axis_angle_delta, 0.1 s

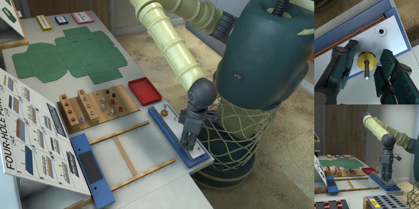R 632 65 69, -1 1 -100, 87 50 0, 38. Base. Camera 1132 301 756, -55 -45 -70, -70 71 11

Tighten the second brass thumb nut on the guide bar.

position: 0.0 0.1 -0.1; rotation: -0.92 -0.26 -0.29 0.1; gripper: 1.6
base: 0.0 0.0 0.0
